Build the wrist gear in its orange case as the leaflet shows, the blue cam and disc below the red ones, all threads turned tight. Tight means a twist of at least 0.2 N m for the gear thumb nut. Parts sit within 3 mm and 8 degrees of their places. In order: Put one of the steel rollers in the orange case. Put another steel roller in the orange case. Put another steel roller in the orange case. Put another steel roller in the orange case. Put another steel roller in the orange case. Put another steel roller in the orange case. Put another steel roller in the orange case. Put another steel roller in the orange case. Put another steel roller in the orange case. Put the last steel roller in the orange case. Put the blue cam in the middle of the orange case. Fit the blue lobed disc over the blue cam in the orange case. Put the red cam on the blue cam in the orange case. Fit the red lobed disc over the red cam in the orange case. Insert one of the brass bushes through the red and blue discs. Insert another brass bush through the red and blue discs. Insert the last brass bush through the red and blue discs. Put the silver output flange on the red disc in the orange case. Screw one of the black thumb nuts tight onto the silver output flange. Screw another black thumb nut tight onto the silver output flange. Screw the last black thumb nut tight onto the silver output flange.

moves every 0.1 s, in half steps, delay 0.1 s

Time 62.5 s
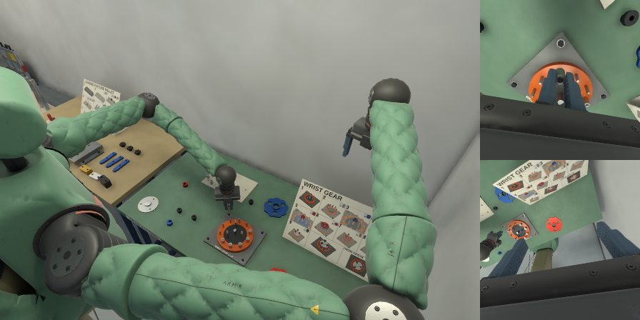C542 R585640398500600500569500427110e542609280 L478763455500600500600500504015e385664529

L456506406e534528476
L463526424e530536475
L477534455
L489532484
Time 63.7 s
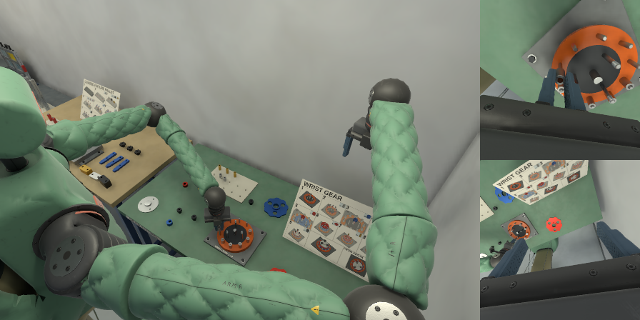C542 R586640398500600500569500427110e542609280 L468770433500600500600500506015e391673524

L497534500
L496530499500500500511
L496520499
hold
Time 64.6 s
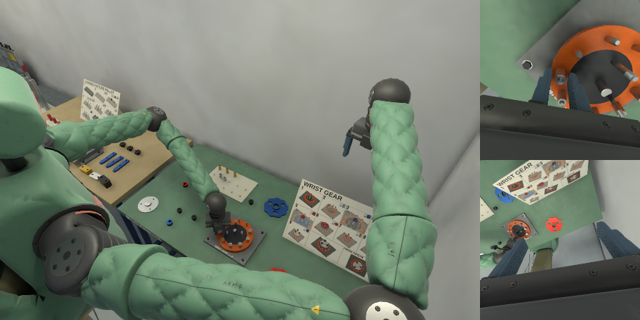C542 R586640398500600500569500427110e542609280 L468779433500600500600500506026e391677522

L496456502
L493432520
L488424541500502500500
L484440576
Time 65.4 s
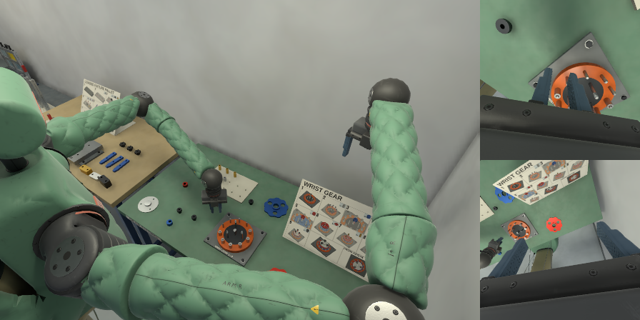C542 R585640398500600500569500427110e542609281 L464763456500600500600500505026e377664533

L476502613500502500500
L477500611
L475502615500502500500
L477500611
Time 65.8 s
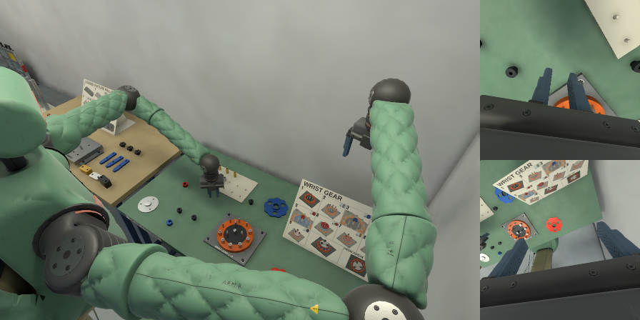C542 R586640398500600500569500427110e542609280 L459764480500600500600500503026e361659538

L475502615500502500500e454486510
L477502611e461488508
L476504613500502500500e465490506
L477514609
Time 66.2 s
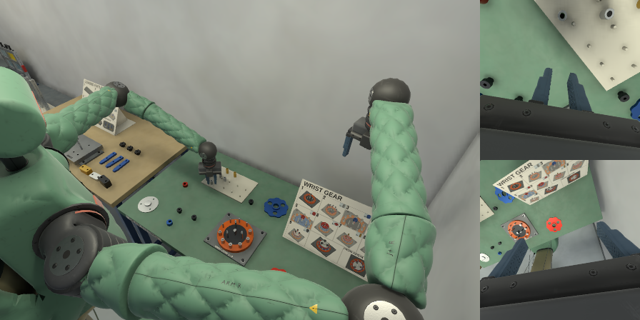C542 R585640398500600500569500427110e542609280 L455765504500600499600500502026e348655541

L479526593503502500500
L485534559
L493532522
L498520503500500500500
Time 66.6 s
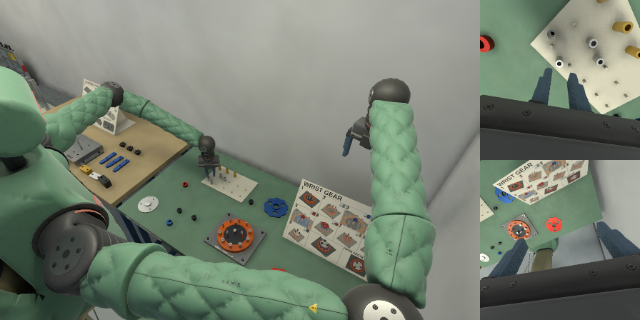C542 R585640398500600500569500427110e542609280 L452771520500600500600500501026e342655542

hold
hold
L496498499
hold
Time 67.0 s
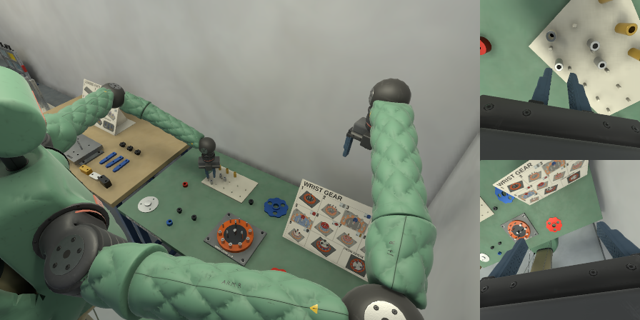C542 R586640398500600500569500427110e542609280 L452773520500600500600500501026e342657542

hold
hold
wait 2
L497534500
L496564499
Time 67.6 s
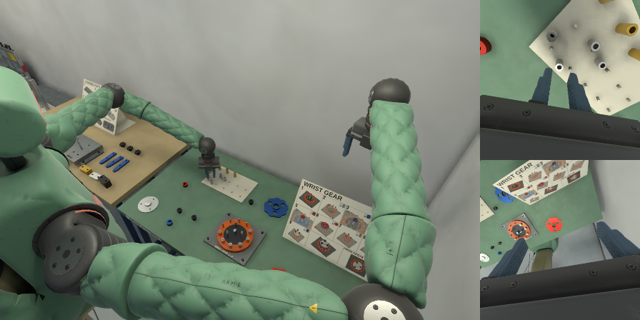C542 R586640398500600500569500427110e542609280 L452773521500600500600500501026e342657542

L494560498
L496530502
L497512500
hold
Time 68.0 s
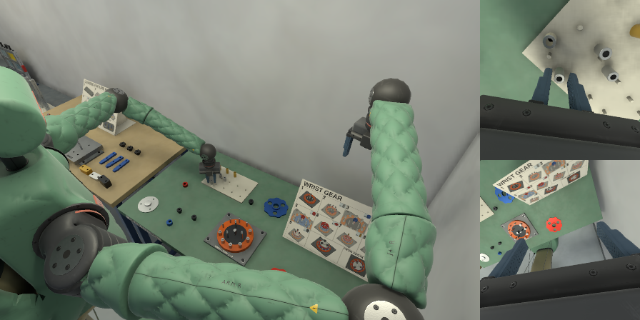C542 R586640398500600500569500427110e542609280 L452784521500600500600500501026e344663540

hold
L497498500500500500474
hold
hold
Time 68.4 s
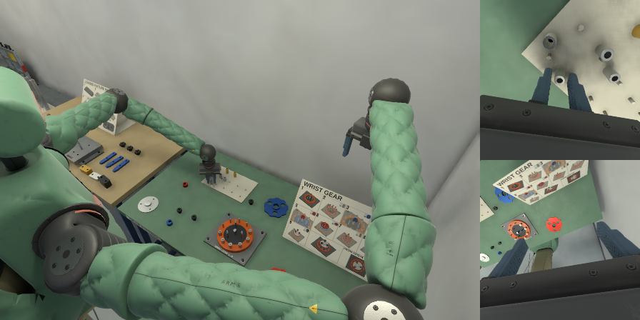C542 R585640398500600500569500427110e542609280 L452784521500600500600500501026e344663540

hold
hold
hold
L497480500e514490501
L501462496
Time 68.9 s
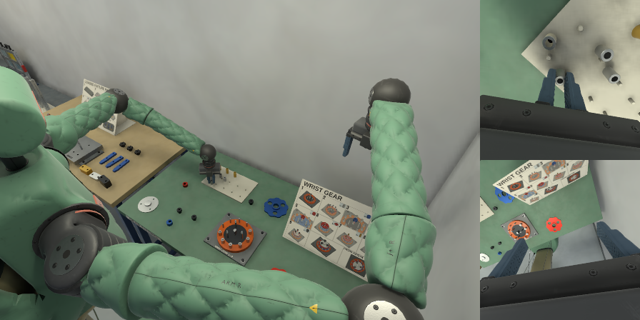C542 R586640398500600500569500427110e542609280 L452784521500600500600500501015e345663540

L513442477
L525434454
L542444429
L553464412
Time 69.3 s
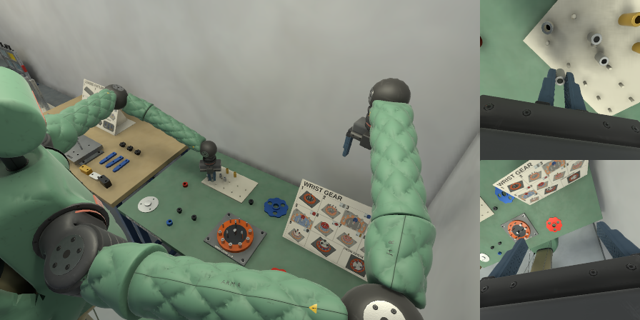C542 R585640398500600500569500427110e542609280 L455774516500600500600500501015e346658541

L558478401
L559484404e589512480
L558486405e591510477
L559484404e595512472
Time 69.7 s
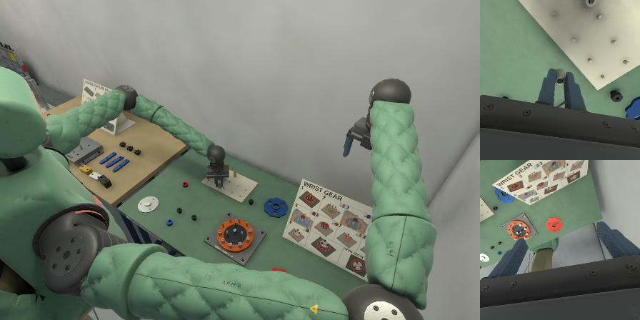C542 R586640398500600500569500427110e542609280 L467769497500600500600500501015e360659539

L556484404
L557484400
L556486404
L558484401
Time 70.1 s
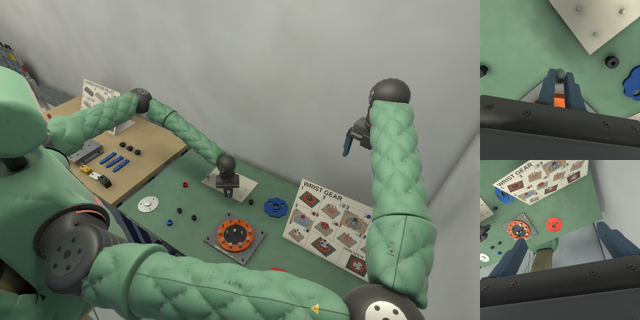C542 R586640398500600500569500427110e542609280 L479766477500600500600500501015e377660533

L558484405
L558486405e593514448
L555498406e591518444
L549508417
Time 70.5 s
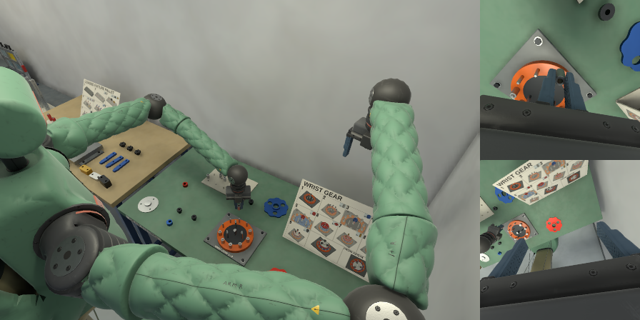C542 R586640398500600500569500427110e542609280 L492764456500600500600500501015e395663524

L530522445
L510526477
L497518498
L496506502
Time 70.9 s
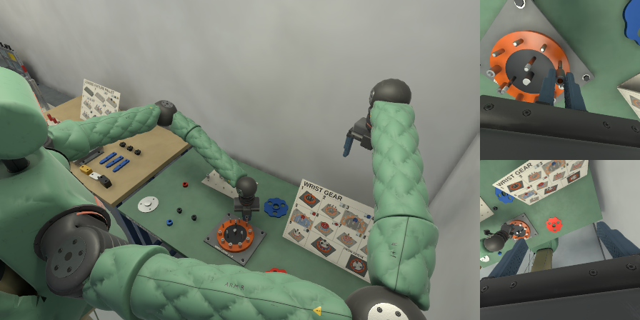C542 R586640398500600500569500427110e542609281 L500768444500600500600500501015e406667517

hold
hold
hold
hold
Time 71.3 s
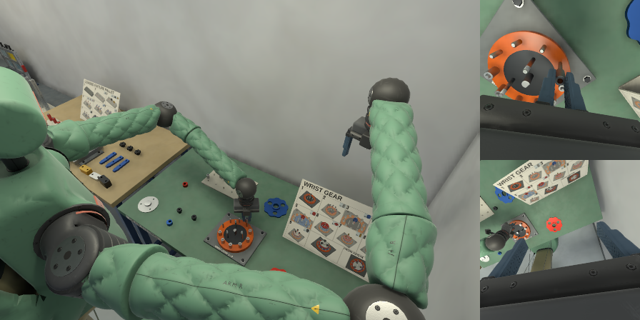C542 R585640398500600500569500427110e542609280 L500769444500600500600500501015e406668516

L497504500
L496512502
L496524502
L497532500
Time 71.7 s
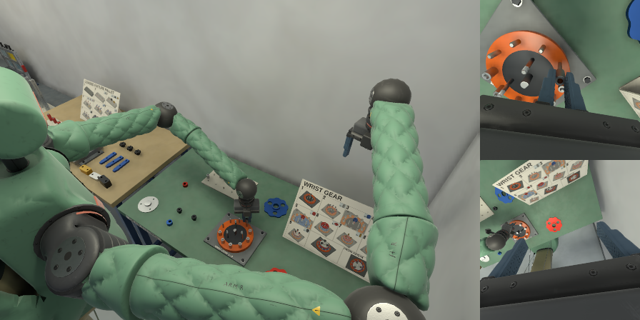C542 R586640398500600500569500427110e542609280 L500771444500600500600500501015e406669516

L497534498
L498530499501500498511
L498518499
hold
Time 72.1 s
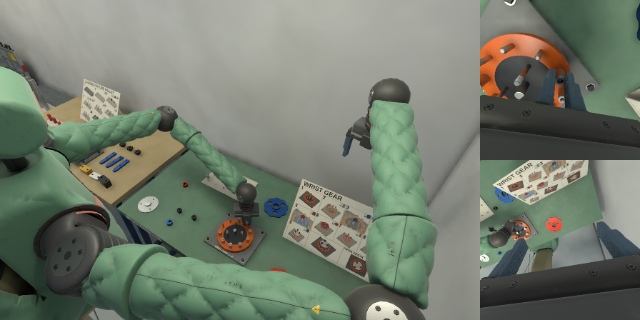C542 R586640398500600500569500427110e542609280 L500778445500600500600500501015e406673514

hold
L497498500
hold
hold
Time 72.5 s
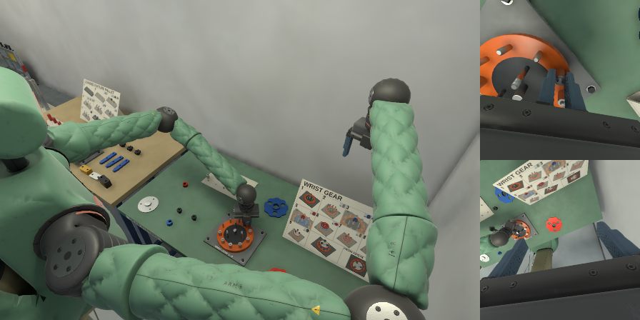C542 R586640398500600500569500427110e542609280 L500779445500600500600500501015e406673514

hold
hold
L496480499
L495460504
L488446529
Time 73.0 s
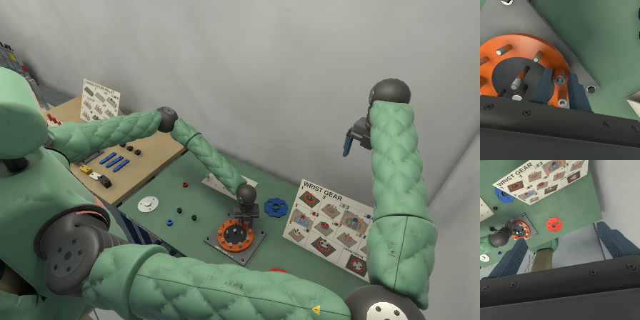C542 R586640398500600500569500427110e542609280 L500778444500600500600500501026e406673514

L478446559
L467458586
L461480596
L459490602
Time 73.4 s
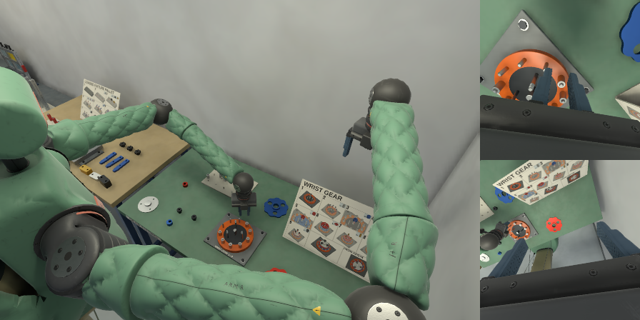C542 R586640398500600500569500427110e542609281 L496768455501600500600499501026e399666522

L461494604e446484531
L460494601
L461494604
L460494601
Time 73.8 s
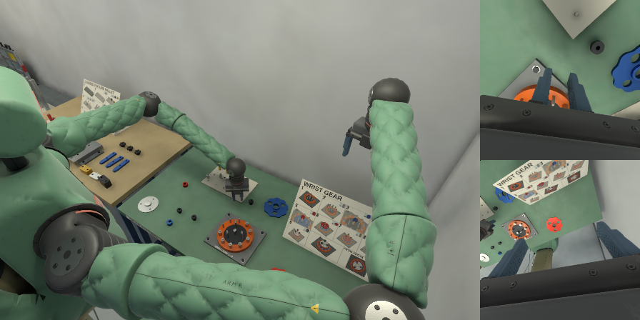C542 R585640398500600500569500427110e542609280 L488767477500600500600500501026e384661530

L460494601
L458494604
L460494605
L461494604e459490514
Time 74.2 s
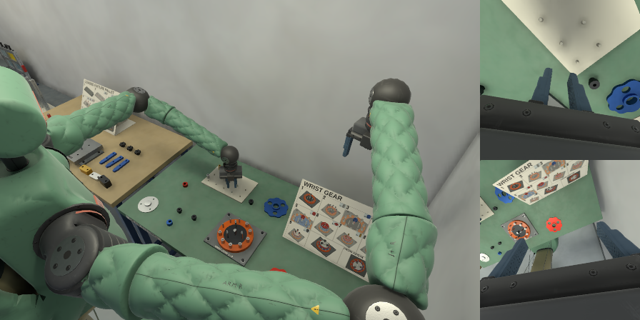C542 R586640398500600500569500427110e542609280 L480766498500600500600500501026e370659536

L459498602e464496510
L462510595499500502500e472502506
L467522583
L478530551500500500500
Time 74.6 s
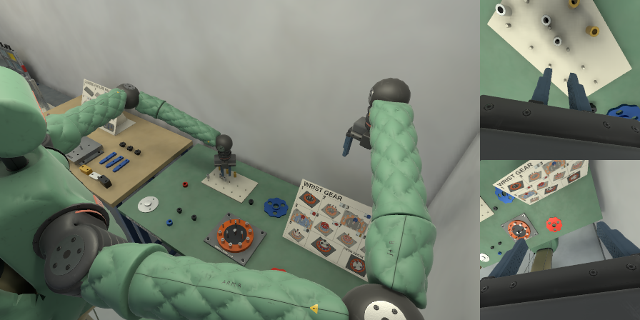C542 R585640398500600500569500427110e542609280 L473767519500600500600500501026e360656539

L490530520
L496520505
hold
hold
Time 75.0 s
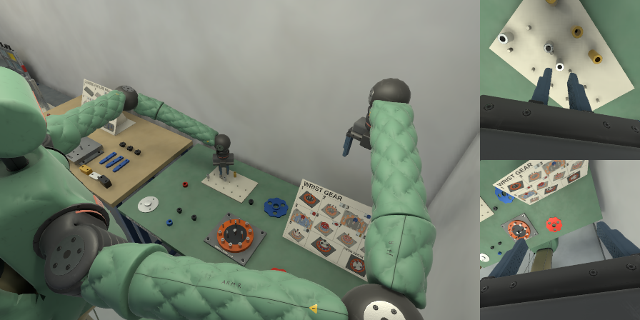C542 R586640398500600500569500427110e542609280 L470773526500600500600500501026e358659539

hold
hold
hold
L496532499
L496562499
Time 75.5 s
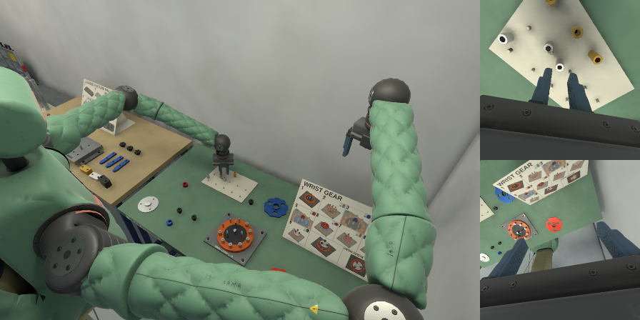C542 R585640398500600500569500427110e542609280 L470773526500600500600500501026e358659539

L496562499
L500530500
L497512500
hold
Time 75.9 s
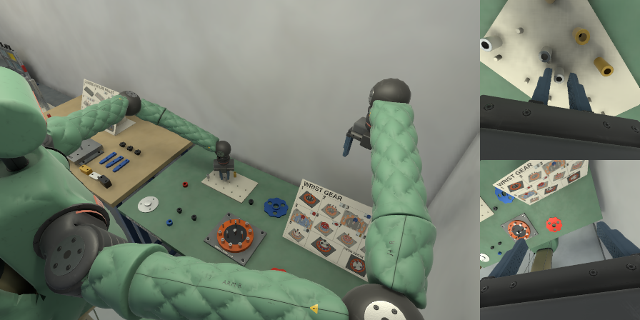C542 R586640398500600500569500427110e542609280 L470784526500600500600500501026e360665537

hold
L496496499500500500474
hold
hold
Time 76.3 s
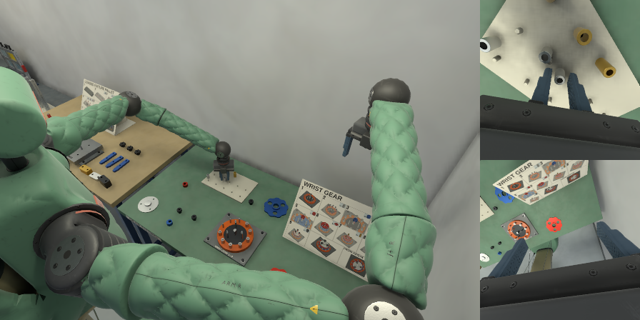C542 R585640398500600500569500427110e542609280 L470784526500600500600500501026e360665537

hold
hold
hold
L497482500
L498464496501500498500
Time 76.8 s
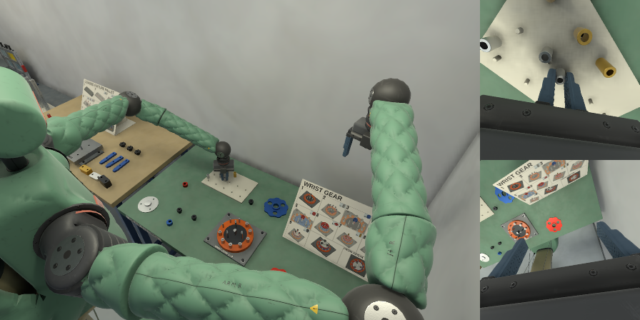C542 R586640398500600500569500427110e542609280 L470784526500600500600500501015e360665537

L497442480
L496434459
L500442432e520478500
L499462409
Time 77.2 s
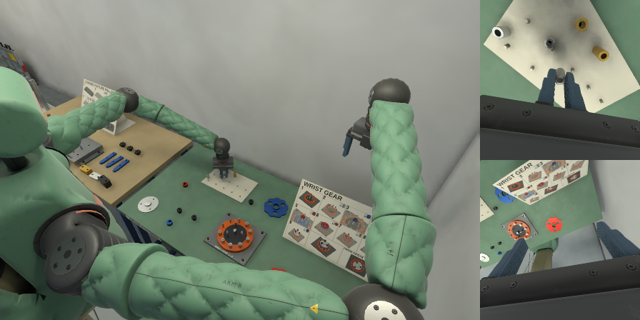C542 R586640398500600500569500427110e542609280 L470774522501600501600499501015e358660539

L500478394
L501484390
L498486390
L497484392
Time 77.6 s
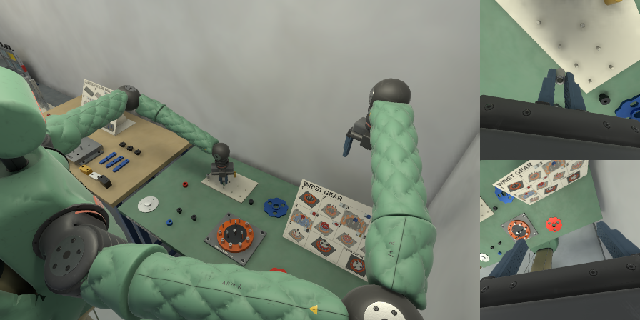C542 R586640398500600500569500427110e542609280 L471769501500600501600500501015e362659538

L497486392
L498486395e555510481
L499486393
L499484393
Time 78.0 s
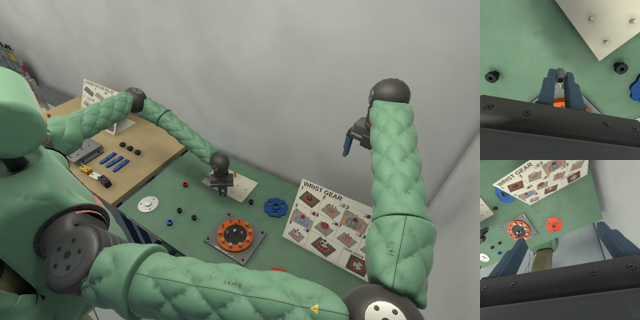C542 R585640398500600500569500427110e542609280 L471766479500600500600500501015e370660536

L499486390
L499488393
L500500399
L498512410
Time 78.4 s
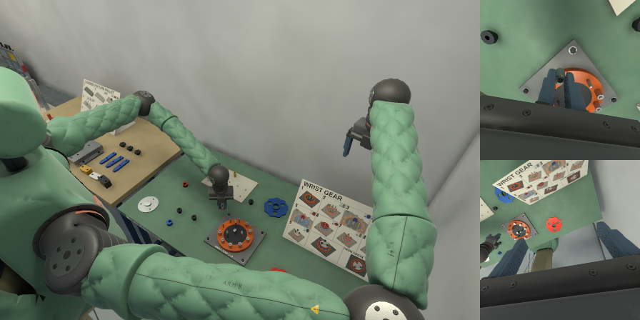C542 R586640398500600500569500427110e542609280 L471764456500600500600500501015e380663531

L497522445
L495526476
L495518496e512510491
hold
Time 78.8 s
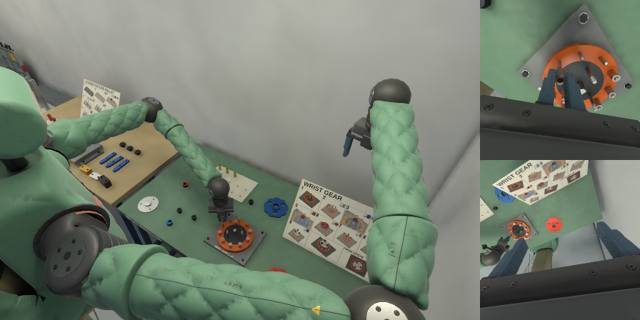C542 R586640398500600500569500427110e542609281 L472768443500600500600500501015e387668527

hold
hold
hold
hold
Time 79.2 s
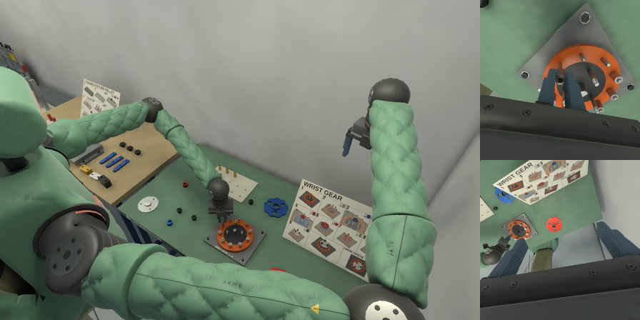C542 R585640398500600500569500427110e542609280 L471769444500600500600500501015e388668527

hold
hold
hold
L497504500
L498512499
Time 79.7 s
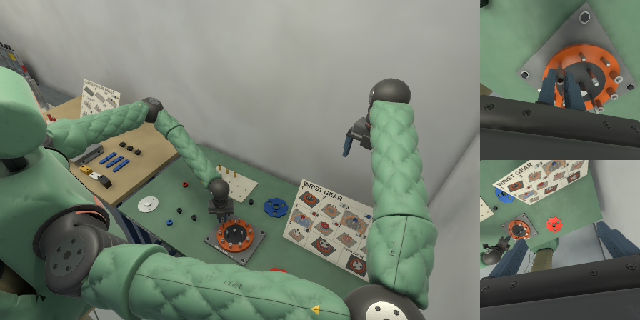C542 R586640398500600500569500427110e542609280 L472769443500600500600500501015e388668527

L498524499
L497532500
L497534500
L498530499500500500511
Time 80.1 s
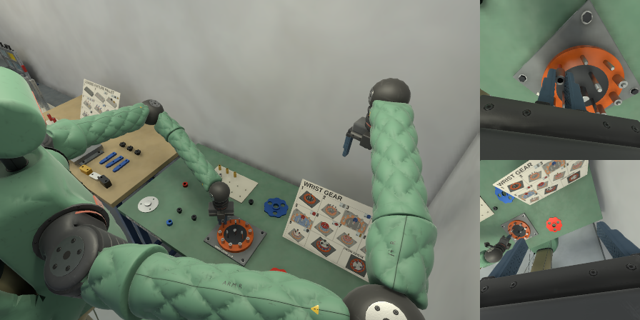C542 R585640398500600500569500427110e542609280 L472774443500600500600500501015e388671526

L498518499
L498506499
hold
hold
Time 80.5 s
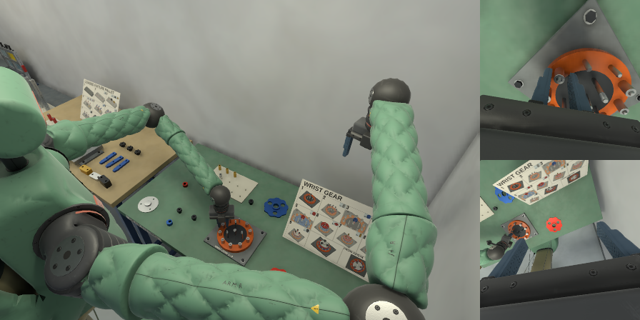C542 R586640398500600500569500427110e542609280 L472779443500600500600500501026e389674524

hold
hold
hold
L497480500
L498460506
